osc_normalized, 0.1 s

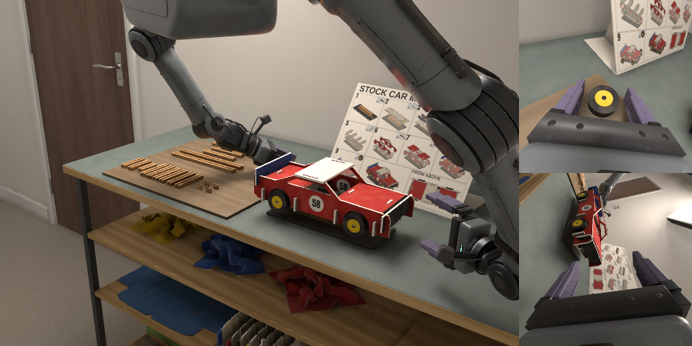R 397 -205 130, 8 100 0, 0 0 100, 94. L 457 406 41, 84 -33 -42, -37 -93 0, 72. Base. Camera -360 -893 610, 44 82 -37, 88 -47 0

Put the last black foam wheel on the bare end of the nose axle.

[0.000, 0.000, 0.000, 0.000, 0.000, 0.000, -1.00, 0.000, 0.002, -0.004, 0.000, 0.000, 0.000, -0.54, 0.000, 0.000, 0.000]
